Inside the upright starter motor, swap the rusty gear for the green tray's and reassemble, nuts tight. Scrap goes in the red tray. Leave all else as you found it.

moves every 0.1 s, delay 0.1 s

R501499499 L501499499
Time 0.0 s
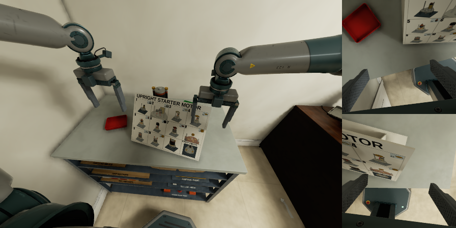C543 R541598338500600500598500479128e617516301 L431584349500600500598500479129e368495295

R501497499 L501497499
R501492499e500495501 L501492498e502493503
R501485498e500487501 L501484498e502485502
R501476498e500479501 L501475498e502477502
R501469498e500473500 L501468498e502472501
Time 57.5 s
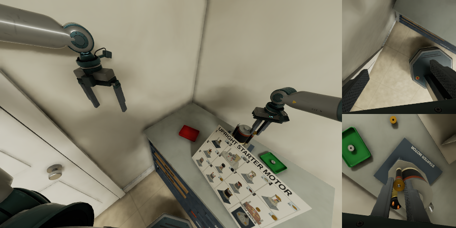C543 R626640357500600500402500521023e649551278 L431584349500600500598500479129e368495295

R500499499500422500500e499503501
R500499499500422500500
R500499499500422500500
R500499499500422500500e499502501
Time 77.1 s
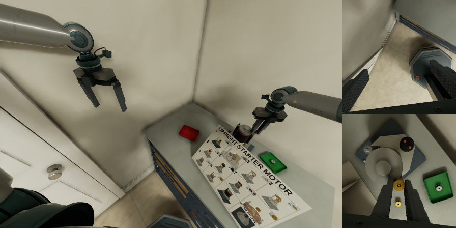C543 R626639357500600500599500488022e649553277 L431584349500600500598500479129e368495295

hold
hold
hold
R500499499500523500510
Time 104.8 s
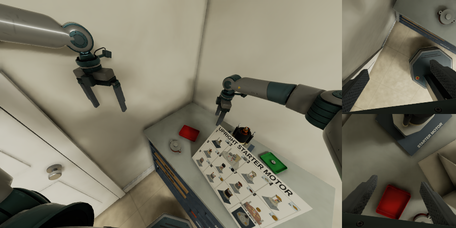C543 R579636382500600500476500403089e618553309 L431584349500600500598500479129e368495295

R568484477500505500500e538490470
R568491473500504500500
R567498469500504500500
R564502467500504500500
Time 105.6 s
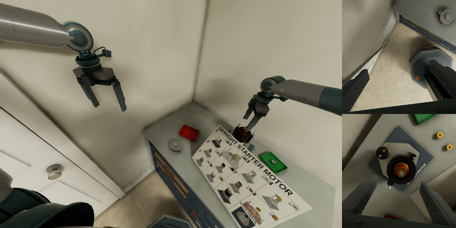C543 R617632368500600500468500405089e641550288 L431583349500600500598500479129e368495295

hold
R501499498
hold
hold
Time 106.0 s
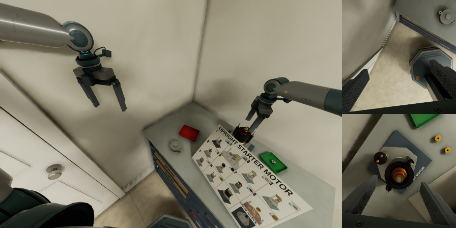C543 R619633366500600500467500406089e643550285 L431583349500600500598500479129e368495295

R500513498
R500527498
R500543498
R500551499
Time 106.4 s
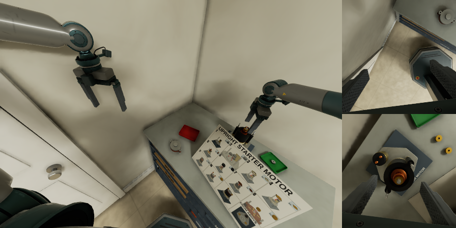C543 R619637366500600500467500406089e643551286 L431583349500600500598500479129e368495295

R499550499
R499545499e492523509
R499536498e493517507
R500528498
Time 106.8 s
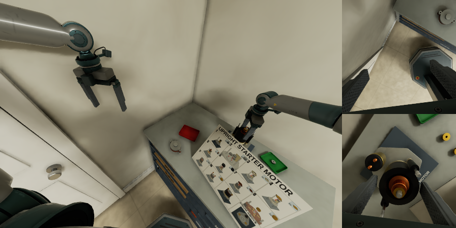C543 R619652366500600499467499406089e642559287 L431583349500600500598500479129e368495295

R500518498
hold
hold
hold
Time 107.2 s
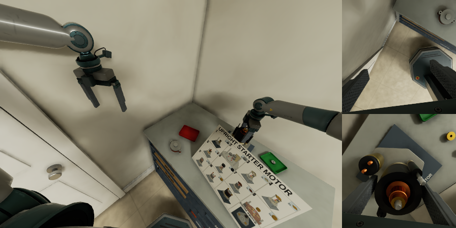C543 R619659366500600500467500406089e641563288 L431584349500600500598500479129e368495295

R500499499
R500499499500500500460
R500499499500500500460
R500499499500500500460
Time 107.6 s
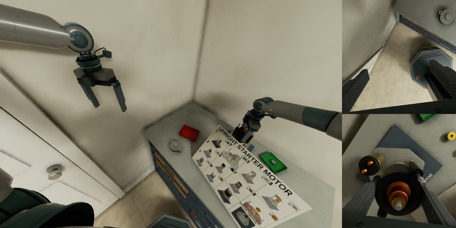C543 R619659366500600500467500406077e641563288 L431584349500600500598500479129e368495295

R500499499500500500490
R500499499500500500490
R500499499500500500490
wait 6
R499499499
hold
hold
R499492499
R499485499
R499472499
R499458500
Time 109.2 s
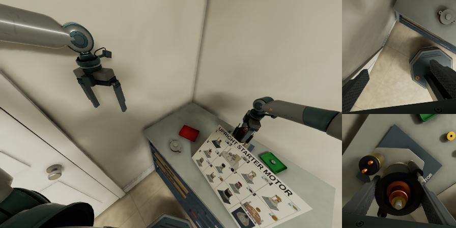C543 R618658365500600499467499406078e640563287 L431584349500600500598500479129e368495295

R499449499
R499445499
R499442499
R500442499
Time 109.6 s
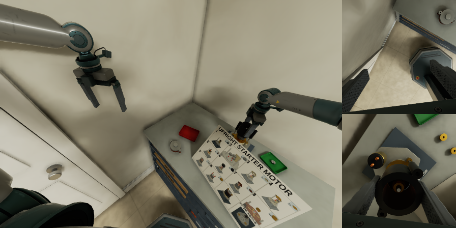C543 R618644366500600500467500406078e642557286 L431583349500600500598500479129e367495295

R501444496
R502448490e505476492
R508462474e514481479
R514476457e523487465
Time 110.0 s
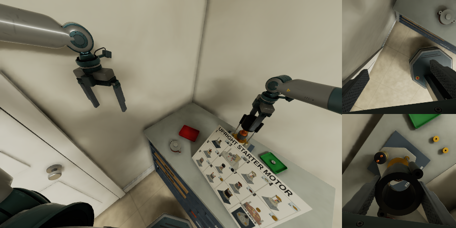C543 R619628364500600500467500406078e644549284 L431584349500600500598500479129e368495294

R519490444e529494454
R521496438
R521504437
R520511438
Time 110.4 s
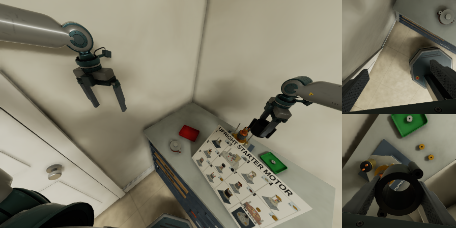C543 R624625349500600500467500406078e652546271 L431583349500600500598500479129e367495295

R519521442
R517530446
R516537450
R515541452
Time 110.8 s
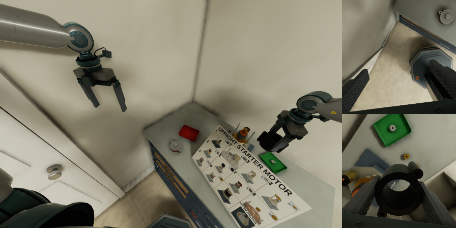C543 R631633332500600500467500406078e660549254 L431583349500600500598500479129e367495295

R514543454
R514544454e508514467
R514544455e506514468
R514544455e505512470
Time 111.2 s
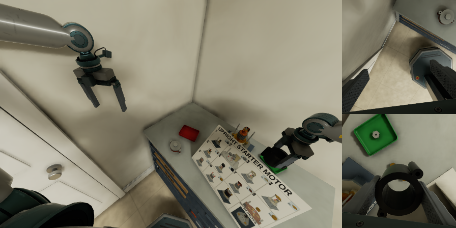C543 R635647318500600500467500406078e663555242 L431583349500600500598500479129e367495295

R513544455e504513470
R513545456e503512473
R511547461e502511480
R509550468
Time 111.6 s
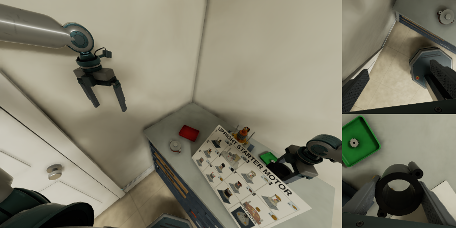C543 R640663305500600500467500406078e665559232 L431583350500600500598500479129e367495295

R505546479
R502539489
R500525495
R499512498
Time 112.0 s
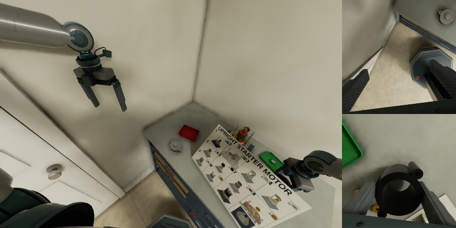C543 R642678298500600500467500406078e665563230 L431583350500600500598500479129e367495296

hold
hold
hold
hold
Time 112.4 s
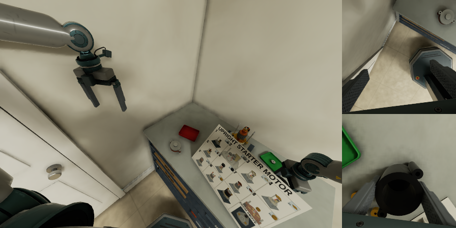C543 R642680298500600500467500406078e664564231 L431583350500600500598500479129e368495295

hold
hold
R498495500
R498495500
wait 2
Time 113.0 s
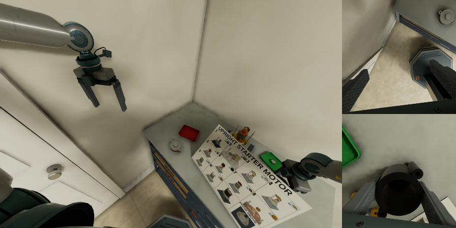C543 R642680298500600500467500406078e664564232 L431583350500600500598500479129e368495295

hold
R499499500
R499502499
R499504499
R498505499
hold
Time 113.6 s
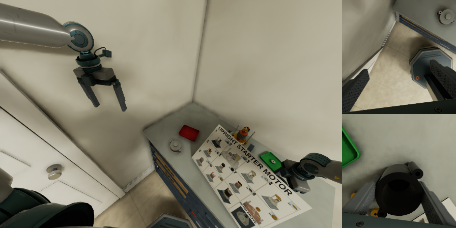C543 R642681298500600500467500406078e664564232 L431583350500600500598500479129e368495295

R498503499500500500512
hold
hold
hold
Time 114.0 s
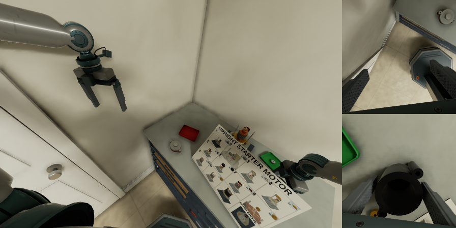C543 R642683299500600500467500406090e665565233 L431583350500600500598500479129e368495296

hold
hold
hold
hold
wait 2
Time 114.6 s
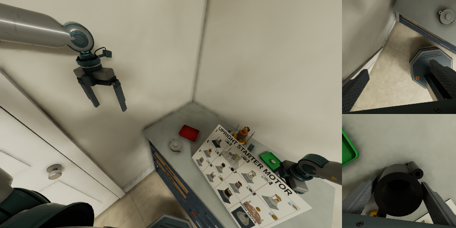C543 R642683298500600500467500406090e664565233 L431583350500600500598500479129e368495296

R500499498
hold
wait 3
R499485499
R499472500
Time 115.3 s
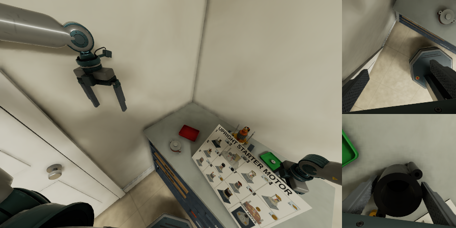C543 R642683298500600500467500406090e664565233 L431583350500600500598500479129e368495296

R500457500
R499451501
R497447506500499500500
R493447516e501485501
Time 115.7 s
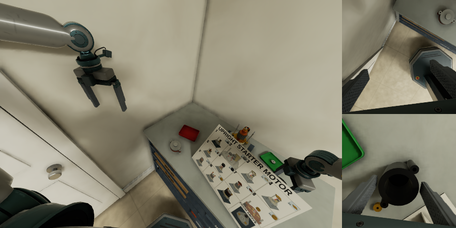C543 R642673298500600500467500406090e665562228 L431583350500600500598500479129e368495296

R488448530500498500500e499485519
R484449543
R481450551499498500500
R480450554499498500500
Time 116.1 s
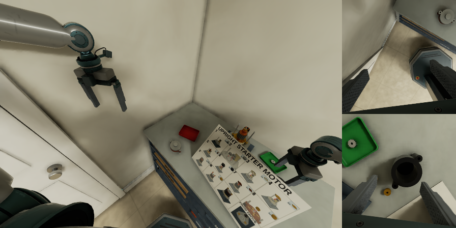C542 R639657306500600500469500405090e665558231 L431583350500600500598500479129e368495296

R480450554500497500500
R479451555
R479454557501497500500
R478460560500497499500e480484560
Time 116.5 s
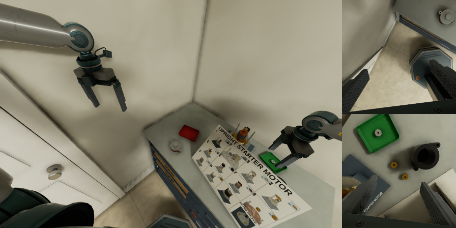C543 R634642323499600500471500404090e663553245 L431583350500600500598500479129e368495295

R477471565500497499500e475484564
R475482568
R474492570500498500500
R474498569501497500500
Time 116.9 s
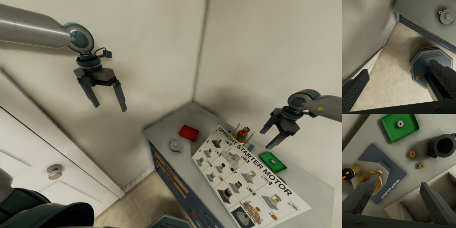C543 R627632342500600499474499404090e656549264 L431583350500600500598500479129e368495296

R477502559
R482504547
R489503529
R494502515
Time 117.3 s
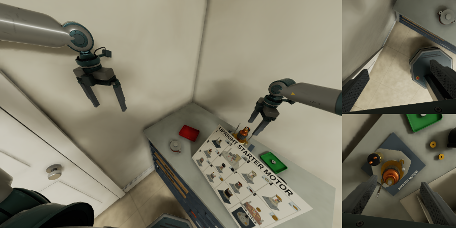C543 R620632362500600499476499403090e646549282 L431583349500600500598500479129e368495295

hold
hold
hold
hold
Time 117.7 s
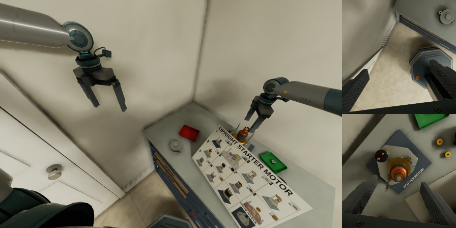C543 R618633366500600500476500403090e643550285 L431583349500600500598500479129e368495295

hold
hold
R501499498
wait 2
R501499499
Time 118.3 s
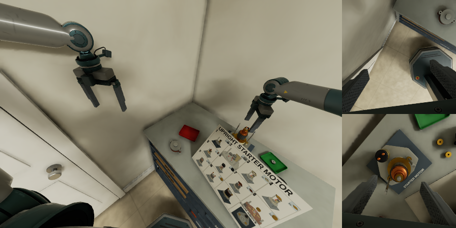C543 R618633366500600500476500403090e643550285 L431583349500600500598500479129e368495295

hold
hold
hold
R500512498
